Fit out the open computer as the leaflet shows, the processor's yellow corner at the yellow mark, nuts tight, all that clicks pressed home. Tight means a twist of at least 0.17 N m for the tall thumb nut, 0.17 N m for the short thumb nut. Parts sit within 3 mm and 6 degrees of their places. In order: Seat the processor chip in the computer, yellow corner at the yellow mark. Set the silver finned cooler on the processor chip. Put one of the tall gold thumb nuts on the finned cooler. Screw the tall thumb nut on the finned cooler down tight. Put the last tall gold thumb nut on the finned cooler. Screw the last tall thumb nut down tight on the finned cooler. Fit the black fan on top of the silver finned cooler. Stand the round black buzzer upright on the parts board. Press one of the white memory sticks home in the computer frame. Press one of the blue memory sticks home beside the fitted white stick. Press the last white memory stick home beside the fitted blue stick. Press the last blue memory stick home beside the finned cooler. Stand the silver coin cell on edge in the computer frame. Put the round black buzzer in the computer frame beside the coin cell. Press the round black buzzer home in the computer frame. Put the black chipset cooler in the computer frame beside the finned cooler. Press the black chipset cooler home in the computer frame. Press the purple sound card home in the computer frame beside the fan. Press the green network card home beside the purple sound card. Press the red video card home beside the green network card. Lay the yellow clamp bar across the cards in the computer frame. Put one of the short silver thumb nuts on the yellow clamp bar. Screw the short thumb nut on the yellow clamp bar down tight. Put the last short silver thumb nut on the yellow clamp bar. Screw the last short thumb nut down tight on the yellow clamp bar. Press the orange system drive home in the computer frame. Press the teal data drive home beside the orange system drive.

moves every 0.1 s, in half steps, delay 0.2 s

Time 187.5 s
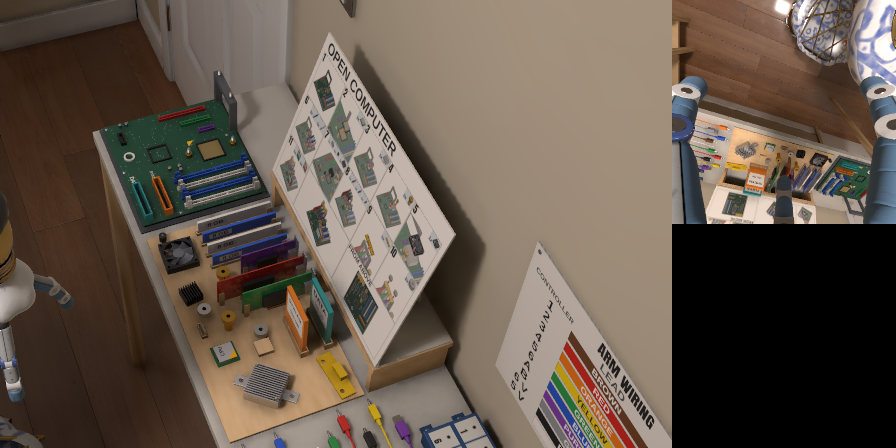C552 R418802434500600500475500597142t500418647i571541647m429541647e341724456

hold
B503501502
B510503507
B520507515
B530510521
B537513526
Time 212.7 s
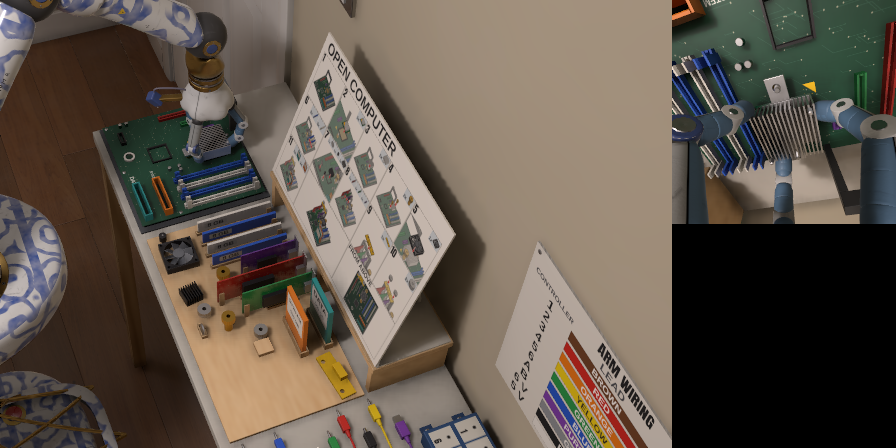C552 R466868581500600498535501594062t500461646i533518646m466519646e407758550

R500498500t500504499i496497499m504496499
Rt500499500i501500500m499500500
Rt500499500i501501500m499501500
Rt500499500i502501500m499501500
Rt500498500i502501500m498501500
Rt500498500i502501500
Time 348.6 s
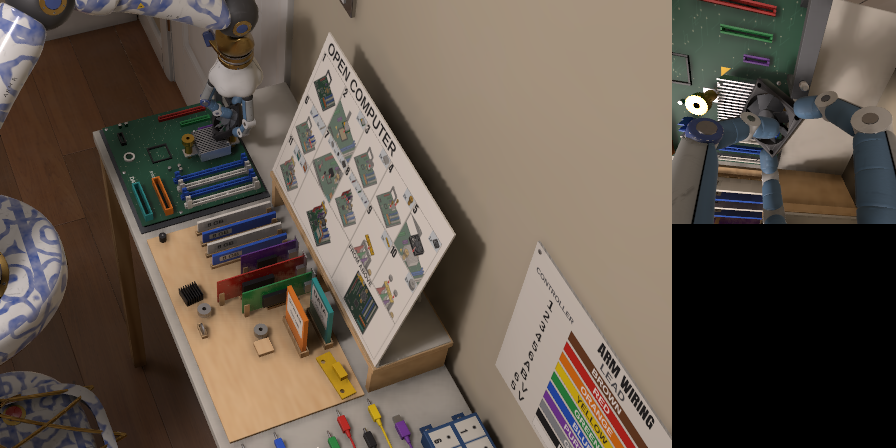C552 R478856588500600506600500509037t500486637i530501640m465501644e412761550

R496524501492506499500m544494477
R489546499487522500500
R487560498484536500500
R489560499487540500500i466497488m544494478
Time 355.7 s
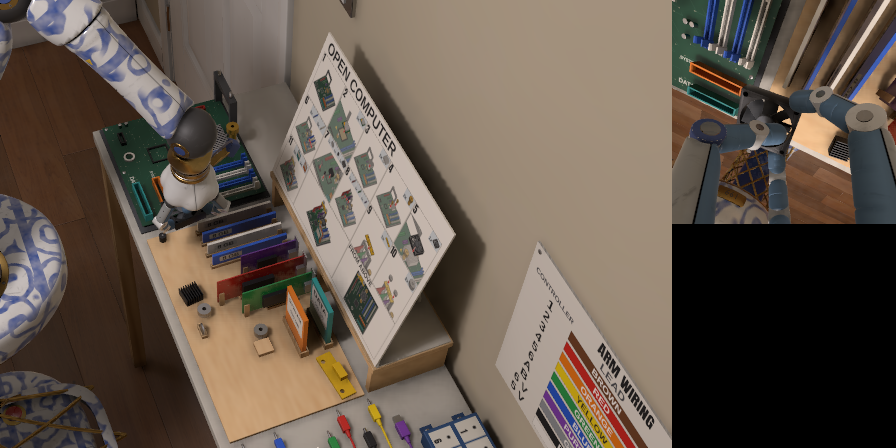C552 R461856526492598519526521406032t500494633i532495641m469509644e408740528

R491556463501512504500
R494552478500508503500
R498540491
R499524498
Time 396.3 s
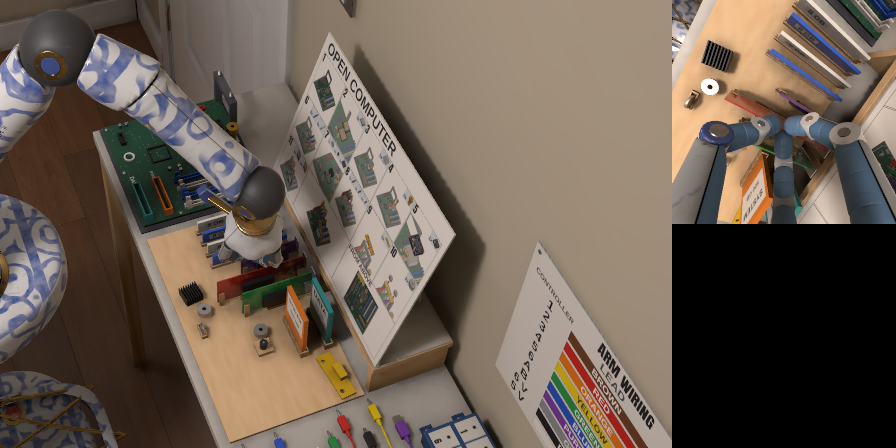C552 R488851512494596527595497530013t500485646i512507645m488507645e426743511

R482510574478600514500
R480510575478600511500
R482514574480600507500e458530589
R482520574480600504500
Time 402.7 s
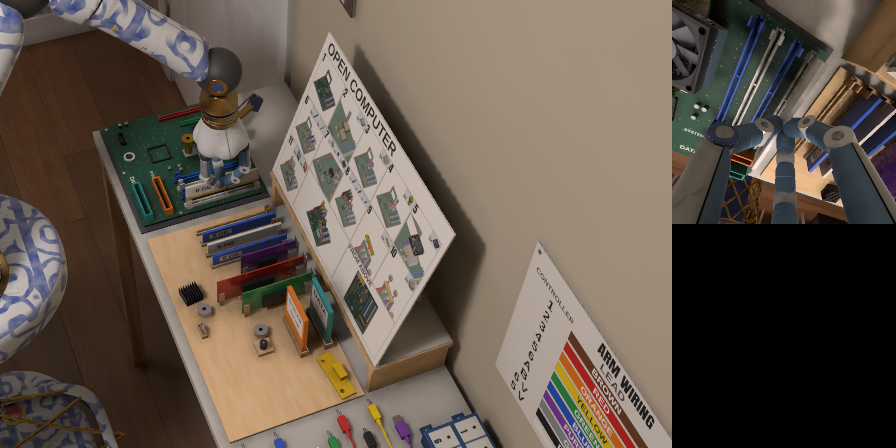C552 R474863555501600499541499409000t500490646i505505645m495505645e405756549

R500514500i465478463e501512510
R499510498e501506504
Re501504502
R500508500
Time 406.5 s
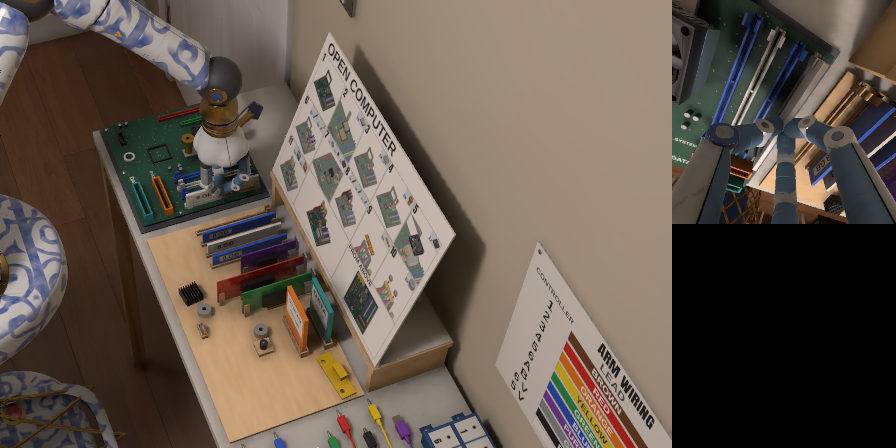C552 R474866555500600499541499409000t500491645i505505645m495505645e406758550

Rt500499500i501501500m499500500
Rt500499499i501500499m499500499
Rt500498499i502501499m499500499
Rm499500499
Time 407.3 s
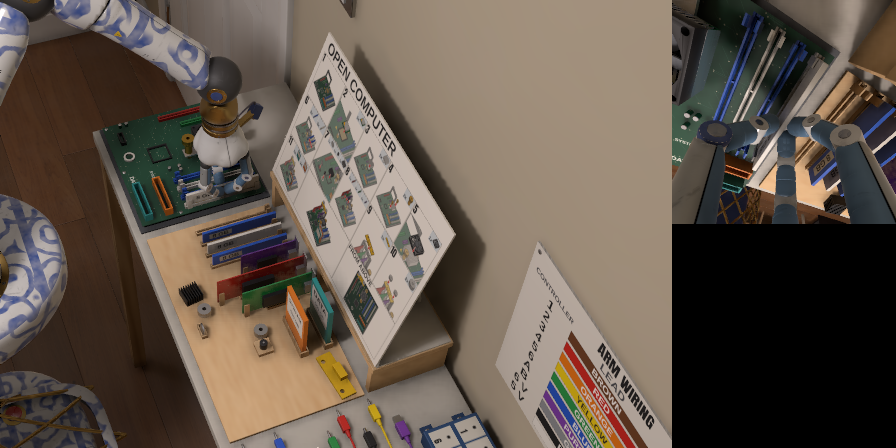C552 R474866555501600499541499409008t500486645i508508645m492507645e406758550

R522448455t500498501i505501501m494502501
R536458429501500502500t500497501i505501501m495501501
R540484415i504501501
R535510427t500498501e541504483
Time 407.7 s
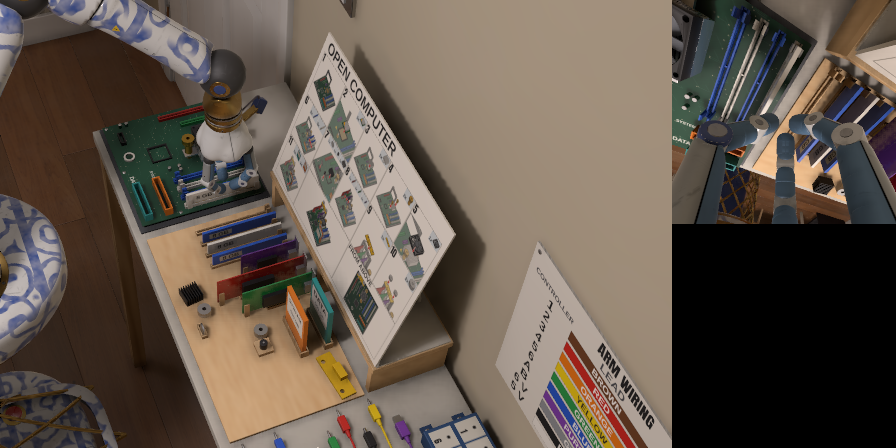C552 R478856547500600500541500409015t500485646i512508646m487509646e408752544

R521526458m499500500e531516497
R510528484500498500500i501500500e518516503
R503518495
R499508498
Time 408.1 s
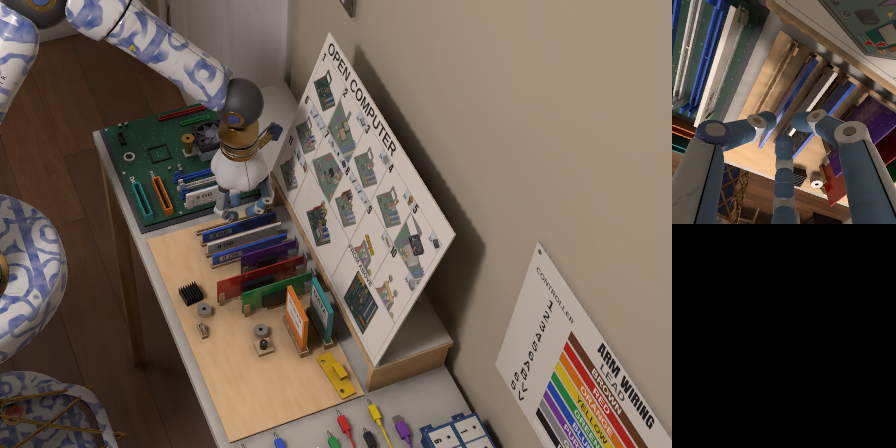C552 R483860537500600500542500409018t500483647i514509646m486508646e414754542

hold
R500500500
hold
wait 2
R498512501
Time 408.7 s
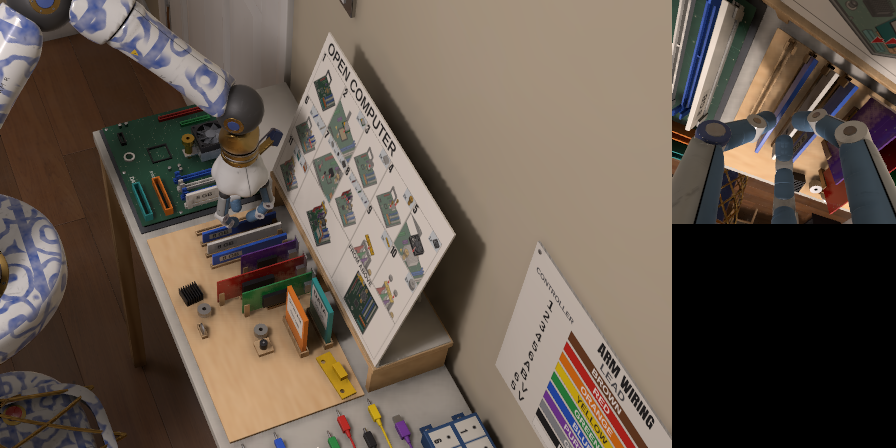C552 R483861536500600500542500409018t500483647i515509646m486509646e415755542

R498524501497500500500
R500526500
R500522500
R500516500
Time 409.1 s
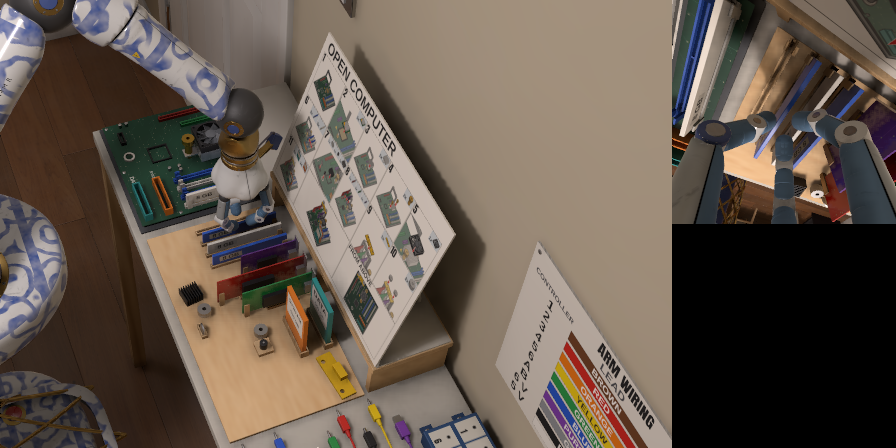C552 R483865537500600499542499409018t500483647i515509646m486509646e416757544

R500510500
hold
hold
Rt500503500i498499500m502499500
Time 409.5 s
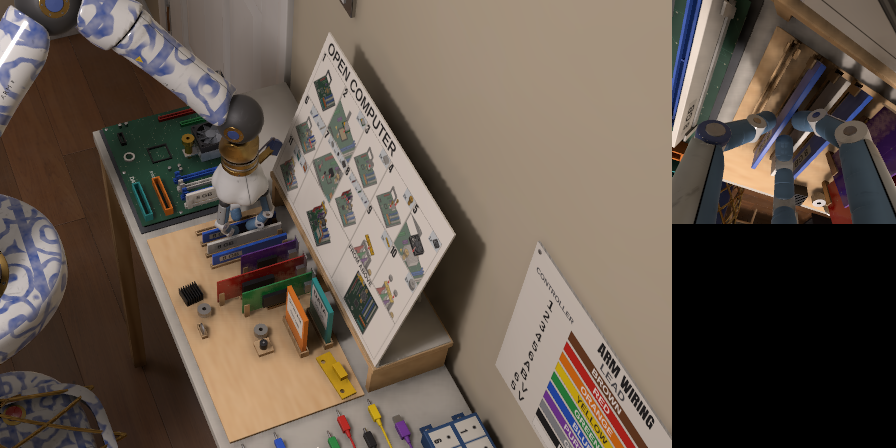C552 R483868537500600499542499409018t500483647i515509646m486509646e417758544

Rt500505500i496498500m504498500
Rt500505500
Rt500505500i496497500m504497500
Rt500505500i496497500m504497500
Rt500500499i496497500m500499500
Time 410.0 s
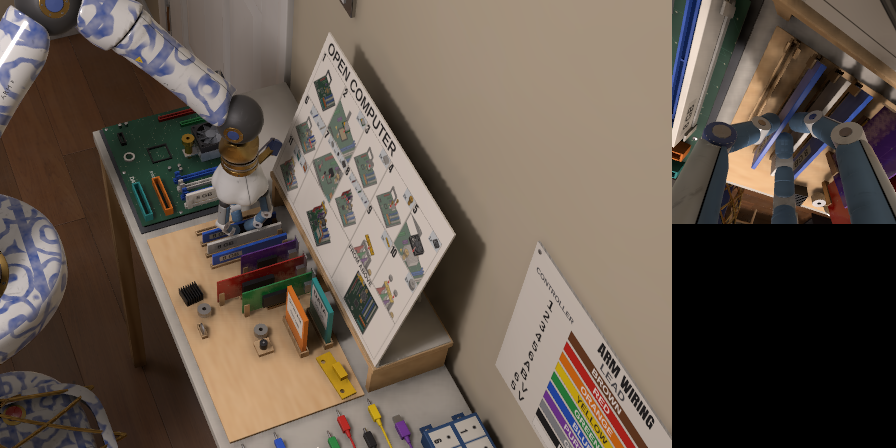C552 R483868537500600499542499409010t500488647i511507647m489507647e417758544

Rt500500499i495497499
Ri494496499
Rt500508497i492495495m509495496
Rt500521489i477486482m524486483
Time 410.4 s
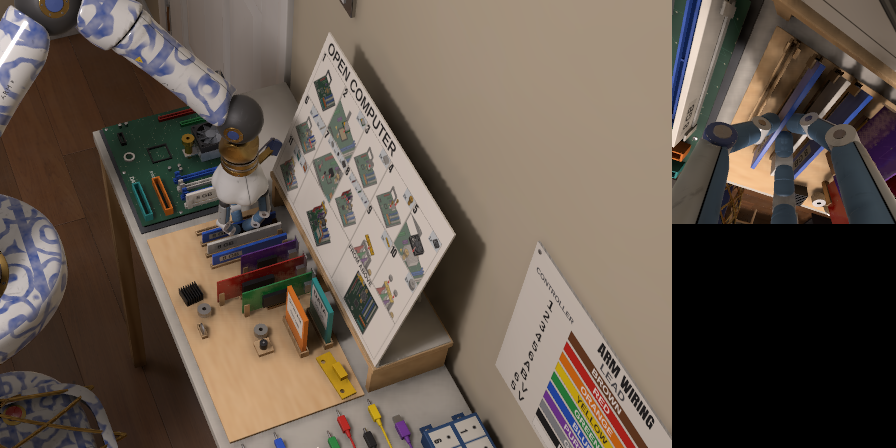C552 R483868537500600499542499409008t500487647i508505647m489506647e417758544

Rt500531478i467480465m535479467
Rt500533475i465478461m535478463
R500500500i466478462
hold
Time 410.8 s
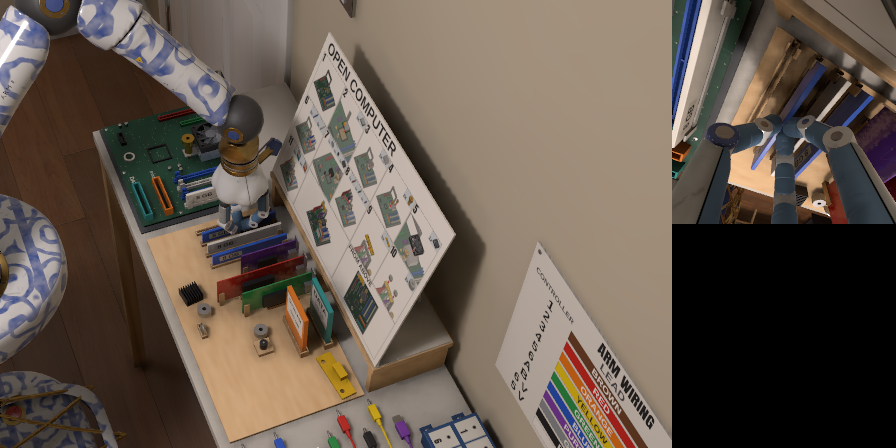C552 R483868537500600499542499409000t500490646i504505645m494505645e417758544

hold
R500482500
R500460500
R500428500
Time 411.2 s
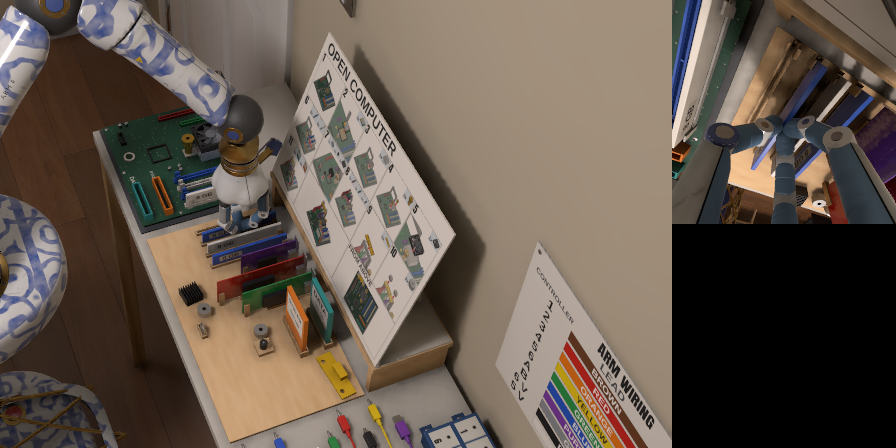C552 R483867537500600499542499409000t500490646i504505645m494505645e416757544

R497404503
R488400523
R478416548
R466464574e456494520
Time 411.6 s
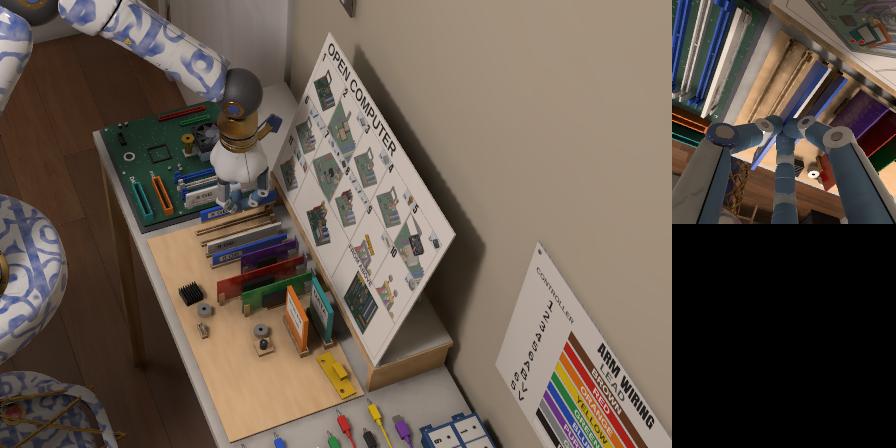C552 R482849539500600499542499409000t500490646i504505645m494505645e409749540

R459512591e465514536
R463548582501500502500e479528540
R471560562e490530535
R483556536e500526524
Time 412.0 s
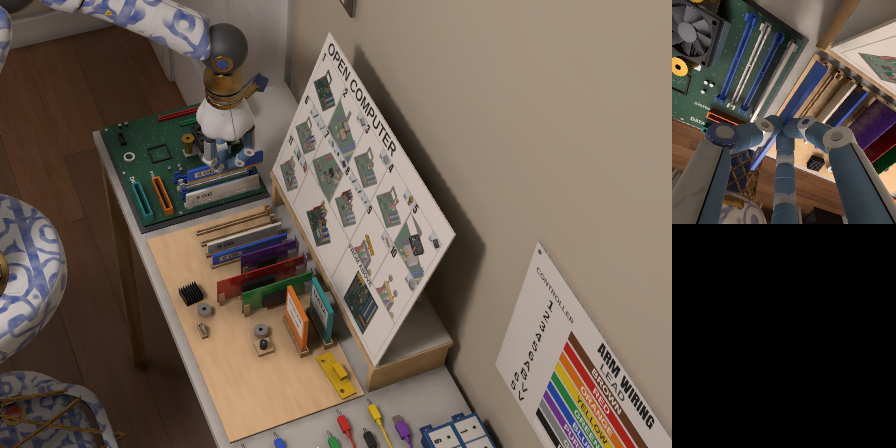C552 R474848555500600499542499409000t500490646i504505645m494505645e402750546

R493544517
R498528504
R500514500
hold
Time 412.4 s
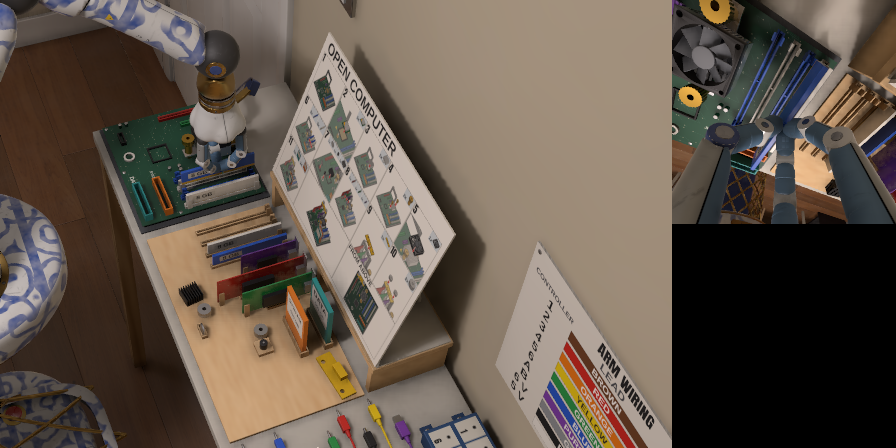C552 R472858560500600499542500409000t500490646i504505645m494505645e402755550

hold
hold
R500508500
R502516499498498501500
R502520499
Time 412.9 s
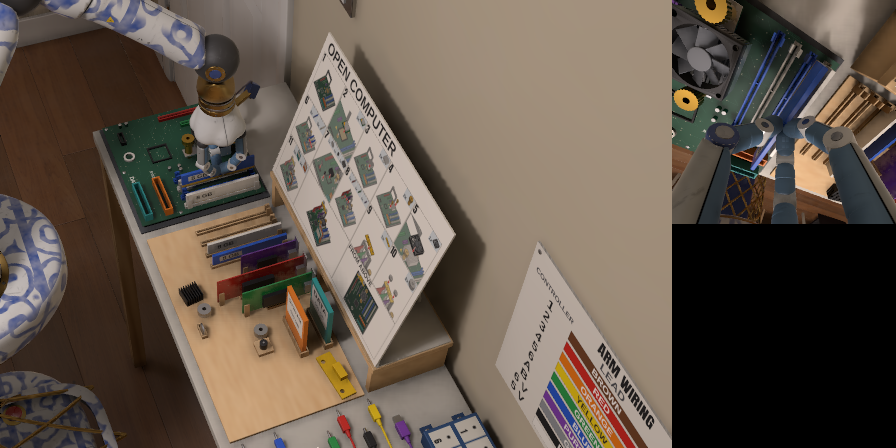C552 R472859560500600500542500409000t500490646i504505645m494505645e403756550

R502522499
R500520500
R500518500
R500514500
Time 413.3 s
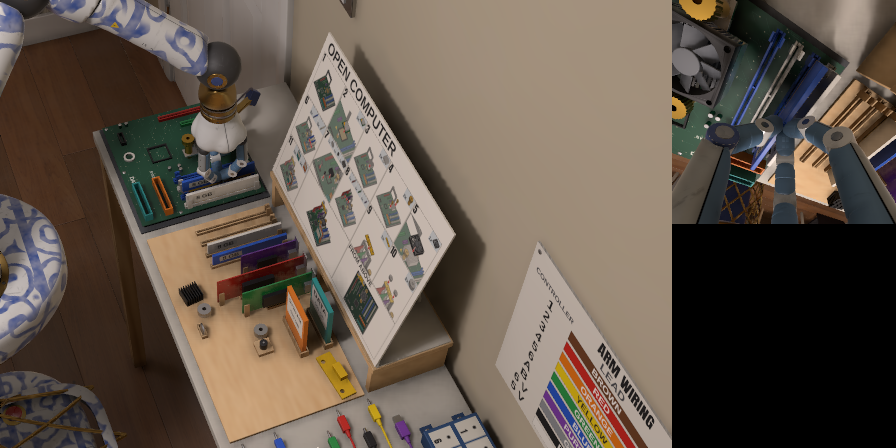C552 R472864560499600499543499410000t500490646i504505645m494505645e405758551

R500510500
R501510502
hold
hold
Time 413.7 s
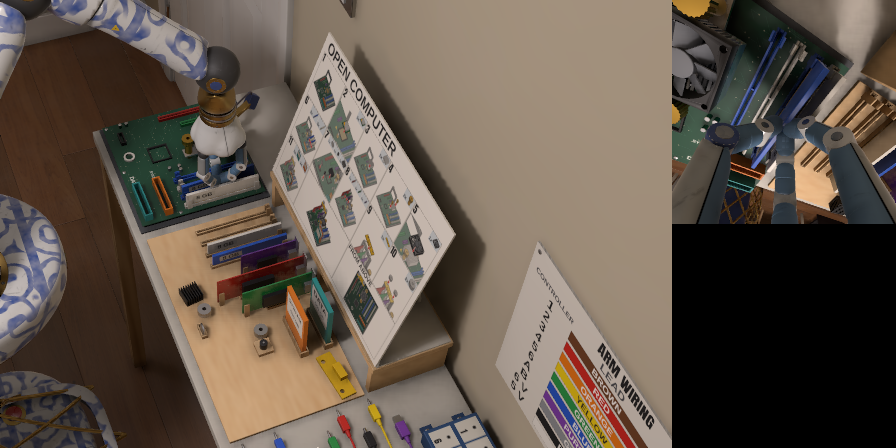C552 R472865560499600499543500410000t500491645i504505645m494505645e405759551

R503512500
R503518500
R503522500t500531477
R501524502
R500522500
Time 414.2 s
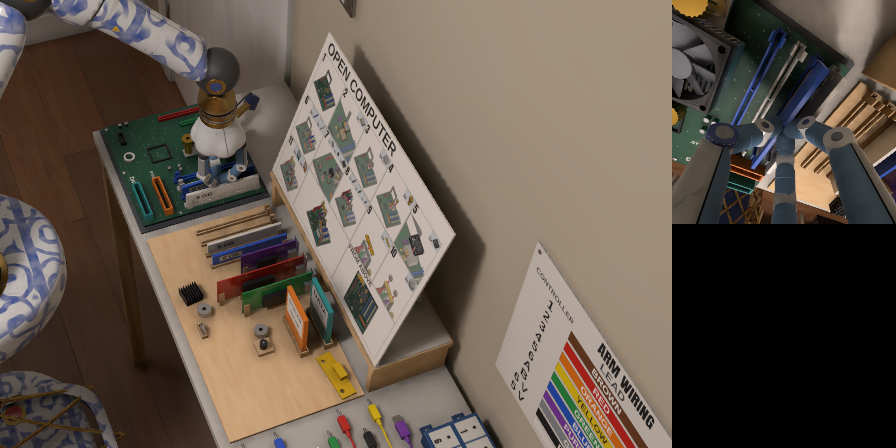C552 R472866560500600499543500410000t500491645i504505645m495505644e405759552

R500524500
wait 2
R500518500
R500510500
R500502500
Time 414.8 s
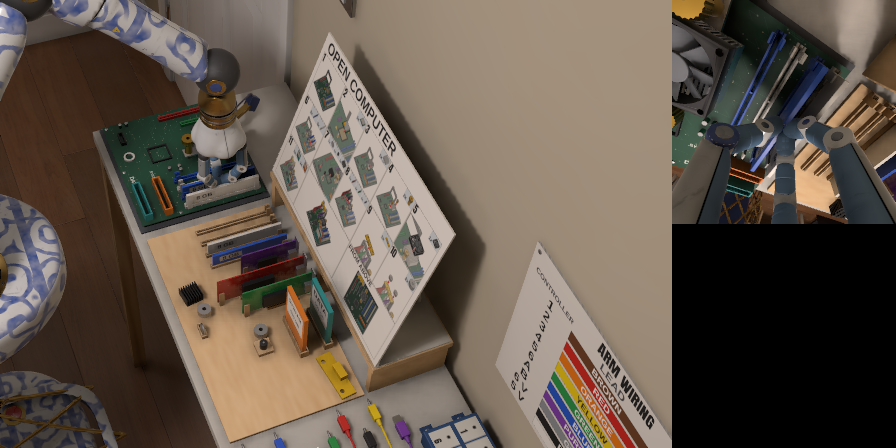C552 R472867560500600499543499410000t500491645i504505644m495505644e405759552

R502496499
R502494499
hold
hold
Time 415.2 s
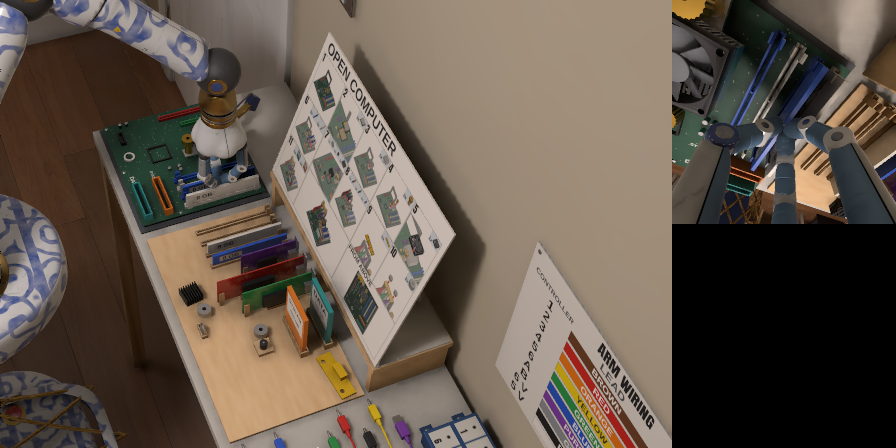C552 R472866560499600499543499410000t500491645i504505645m495505644e405759551

R500498500t500517490i480487484m520487485
R500500500t500501500i499500500m501500500
Rt500499500i501500500m499500500
Rt500499500i501501500m499501500
Rt500499499i501501499m499501499
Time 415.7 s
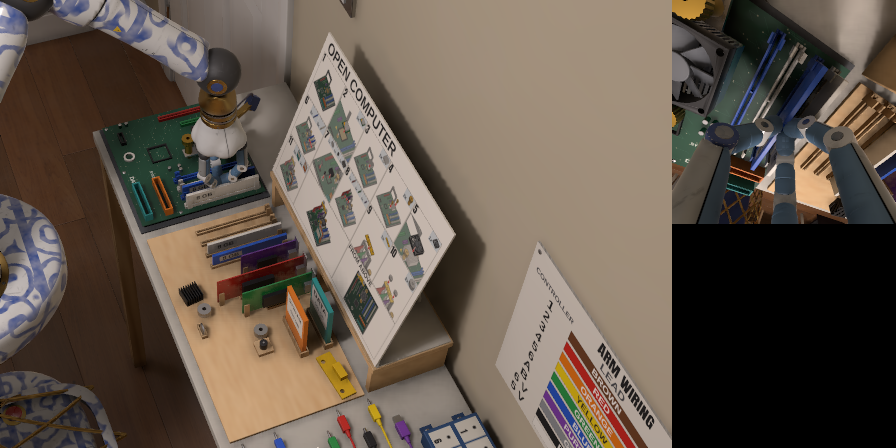C552 R472866560499600499543499410002t500489646i505506646m494506645e405759551

Rt500498499i502501499m498501499
Rm498501500
Ri502501500
R500490500t500501500i502501501m498501501
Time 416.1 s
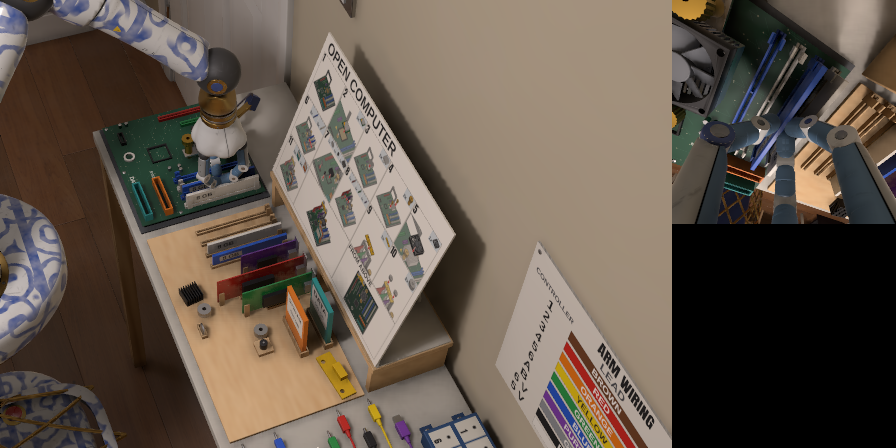C552 R472866560499600499543499410006t500486646i506506644m492506644e405759551

R502476499t500501500i503501501
R508462482t500499500i503502501m497502501
R517454456i505502501m496501501
R529466430t500497501i505501501m496501501e516478473
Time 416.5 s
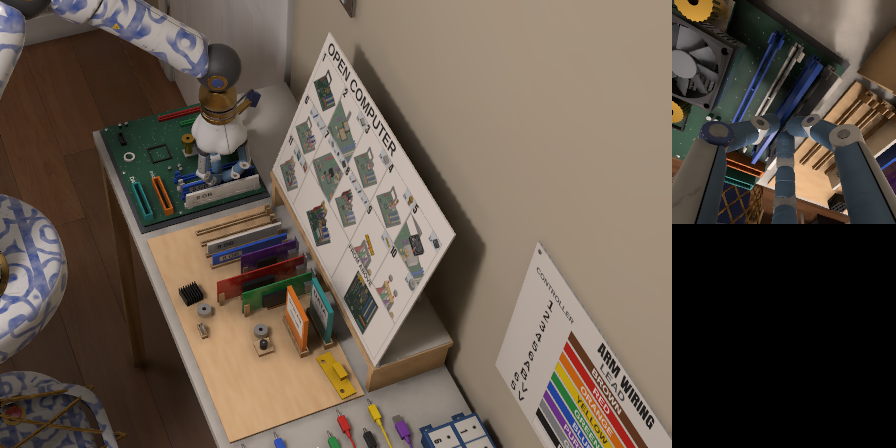C552 R473862559500600499543499410009t500487645i509507645m491507645e405756550

R539490411500502500500m497501501e533490474
R544506407t500498501i503500501m498500501e544498475
R541510409m498500501e546500474
R531512428e537504479
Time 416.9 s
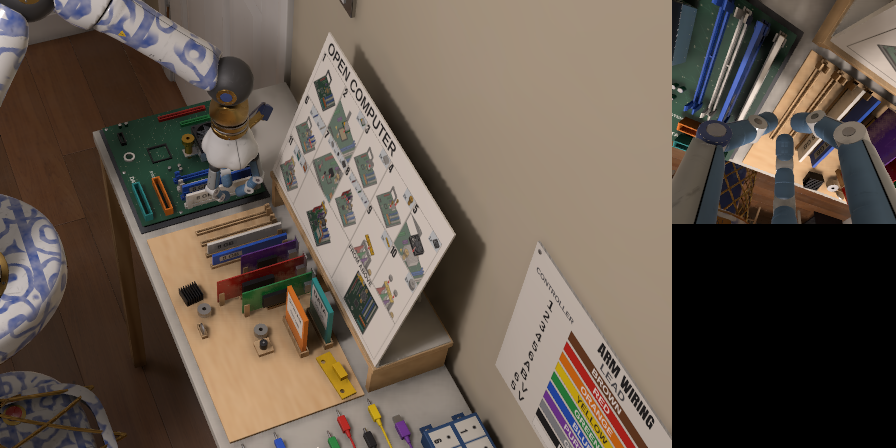C552 R481858542499600500542500409016t500484646i513508646m487508646e411753544

R520514456500500497500e526506488
R510514478
R502510493500500500500
R500506500
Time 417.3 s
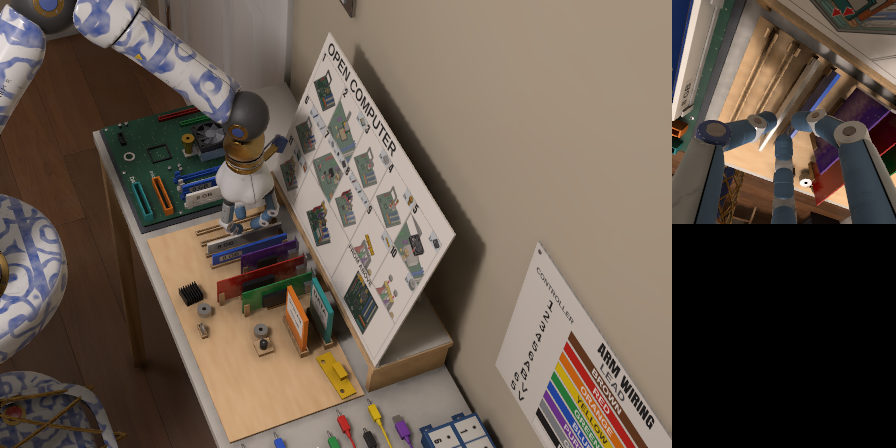C552 R485861531500600500542500409017t500483647i514508646m486508647e417754540

hold
R500500500
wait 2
R500502500
R500512500
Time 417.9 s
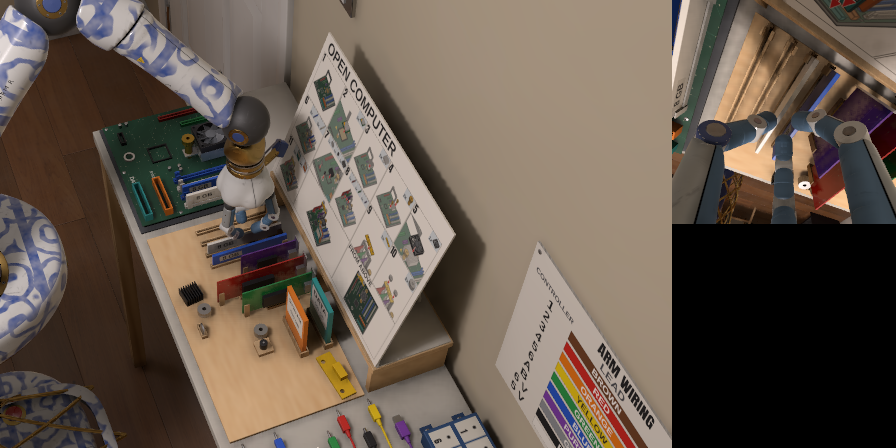C552 R485862531500600500542500409017t500483647i514508646m486508647e418755541

R500520500499500498500
R500524500
R498522501
R499516498
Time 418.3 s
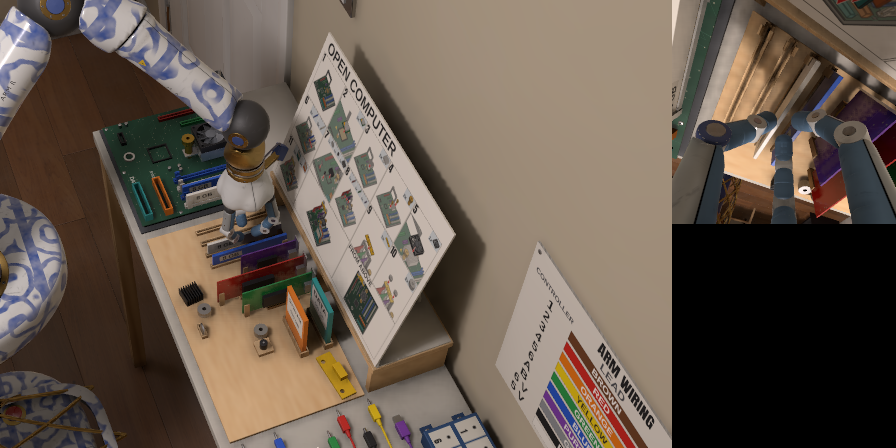C552 R486865531500600499542499409017t500483647i514508646m486508647e419756541

R499508498
hold
hold
Rt500503500i498499500m503499500
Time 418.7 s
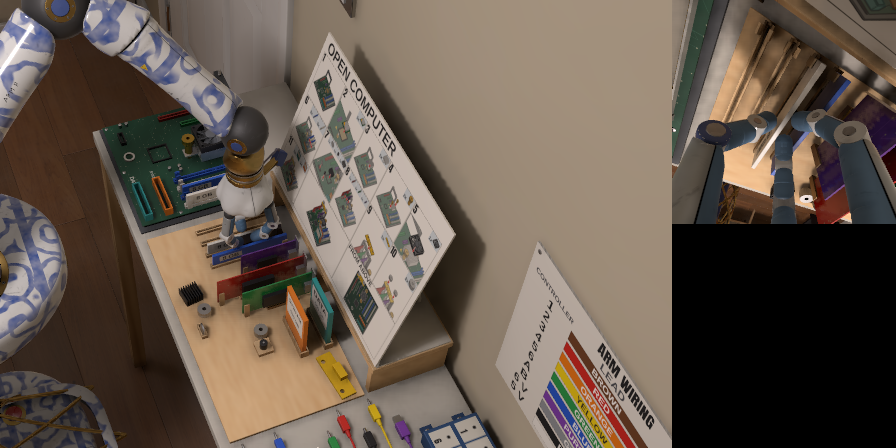C552 R485868531500600499542499409017t500483647i514508646m486508647e420757542

Rt500505500i496497500m505498500
Rm505497500
Rt500505500i496497500m505497500
Rt500500499i495497500m505497500
Rt500500499i499500500m505496500
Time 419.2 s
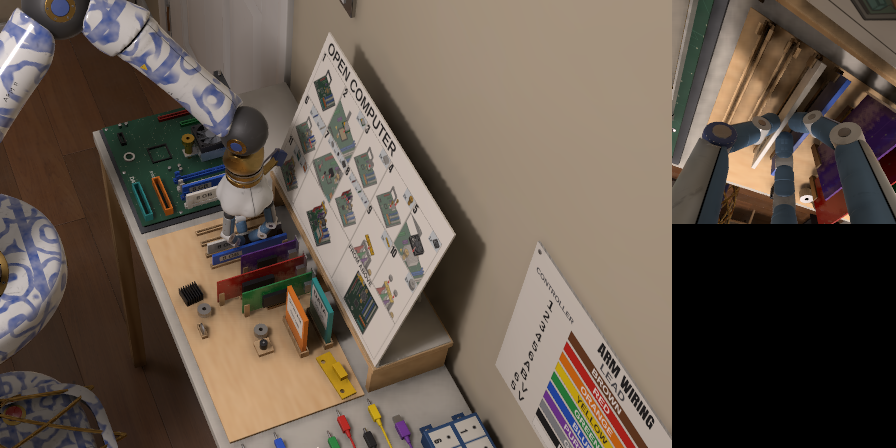C552 R485868531500600499542499409009t500487647i511506647m490506647e420757542

Ri500500499m506496499
Rt500515493i485491490m515490489
Rt500527484i470482475m528483474
Rt500535475i463478462m535478459
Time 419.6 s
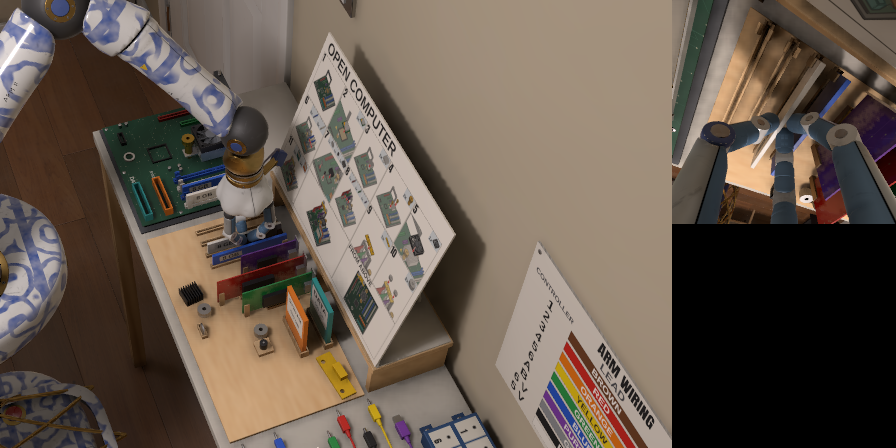C552 R485868531500600499542499409004t500487646i508505646m494504647e420757542

Rm534478461
Rt500532476m535478460
R500500500m535478461
hold
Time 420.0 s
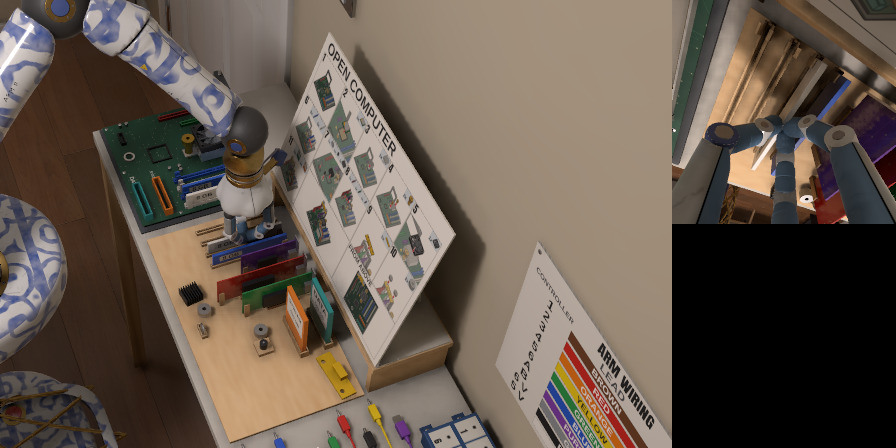C552 R485868531500600499542499409000t500490645i505505645m496505646e420757542

hold
R500484500
R500466500
R500436500
R497414503
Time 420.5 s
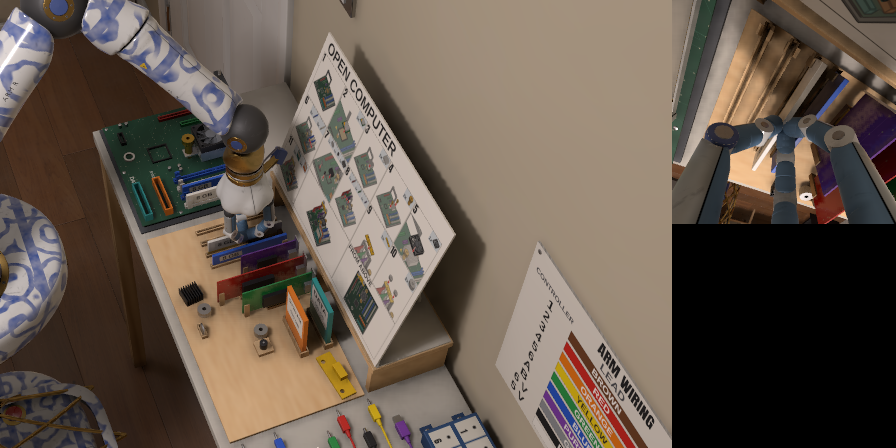C552 R485864531501600499542499409000t500490645i505505645m496505646e418756541

R492402515
R485412534e452472497
R473454560
R463502582
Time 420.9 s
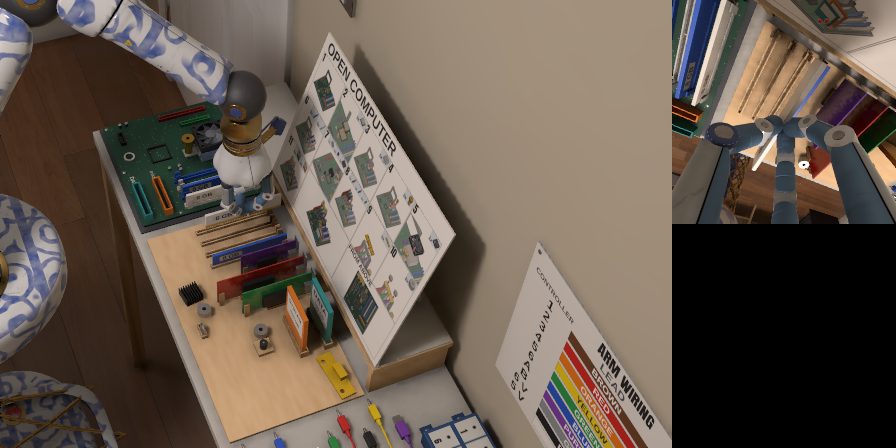C552 R484846534501600500542499409000t500490645i505505645m496505646e410748538

R461530592
R461542592
R463544585
R465540575
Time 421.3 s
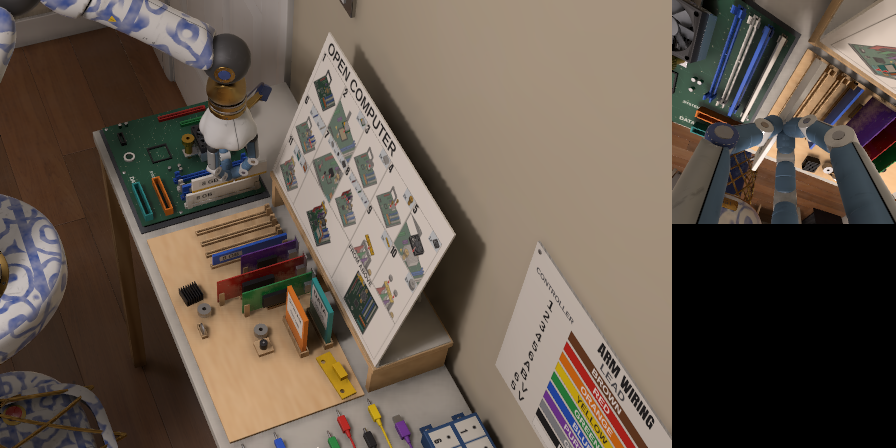C552 R476850553501600499542499409000t500490645i505505645m496505646e403751545

R475532551
R487526527e493518519
R496518511
R498510504
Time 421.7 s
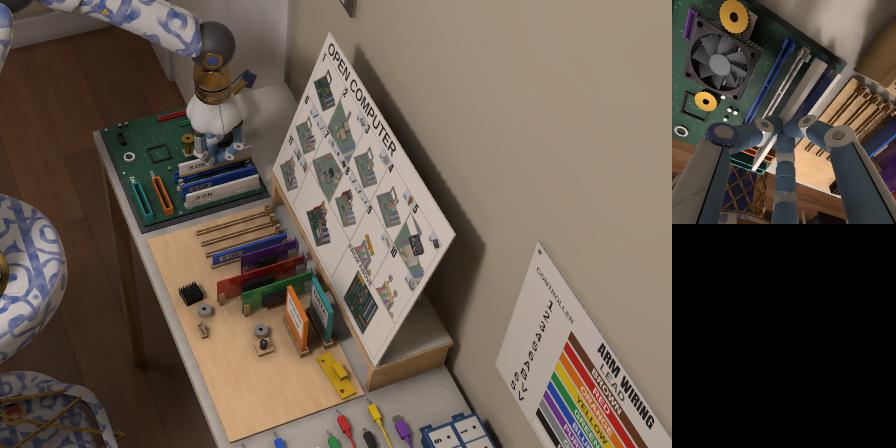C552 R470857564500600499542499409000t500490645i505505645m496505646e400755550

hold
hold
hold
R499508498502502499500
R499516498500502497500
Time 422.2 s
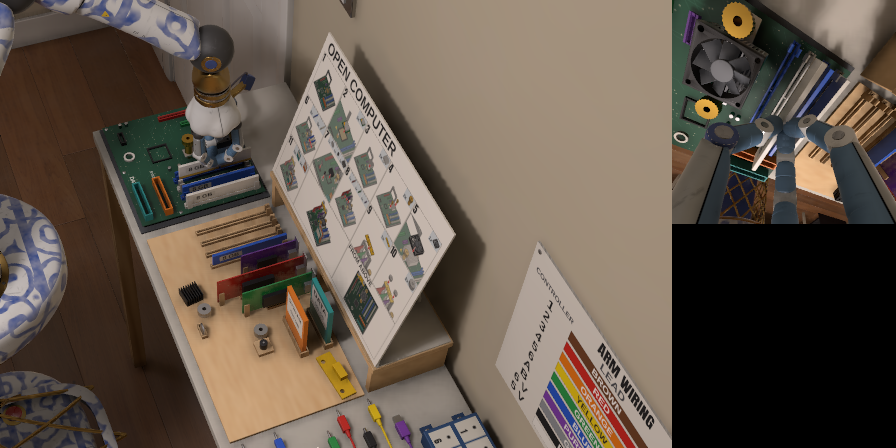C552 R470859565501600499542499409000t500490645i505505645m496505646e400756551

R499520498
R497522500
R499522498
R500520500
